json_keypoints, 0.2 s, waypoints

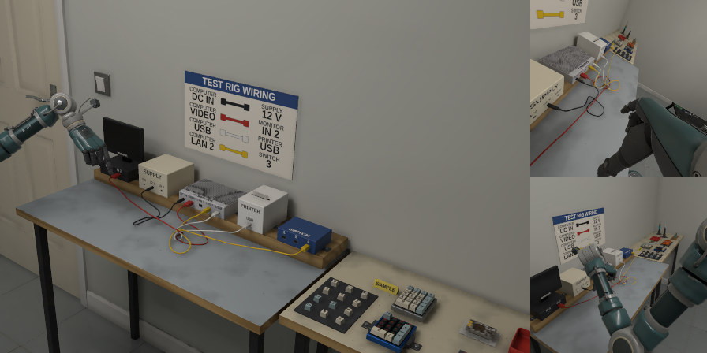R 90 -609 184, 3 -15 -99, -96 -26 1, 70, tips 16 -11 123, 15 104 124, 6 43 74, -10 40 66, -21 39 59. Base. Camera -1585 -36 903, 74 -54 -39, -57 -82 5
{"arm": {"points": [87.0, -590.6, 303.0, 133.6, -596.7, 183.8, 47.2, -620.4, 184.9], "thumb": [16.4, -10.7, 123.5], "index": [14.8, 104.3, 123.8], "middle": [6.2, 43.4, 74.3], "ring": [-9.8, 40.4, 65.7], "little": [-21.1, 38.9, 59.5]}, "base": [0.0, 0.0, 0.000]}

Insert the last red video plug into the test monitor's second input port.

{"arm": {"points": [34.4, -587.1, 306.1, 81.1, -595.4, 186.8, -7.2, -618.8, 188.8], "thumb": [15.0, -12.2, 123.3], "index": [14.9, 105.6, 123.4], "middle": [6.2, 43.6, 74.0], "ring": [-9.9, 40.4, 65.2], "little": [-20.8, 39.0, 60.1]}, "base": [-0.1, 0.1, 0.000]}
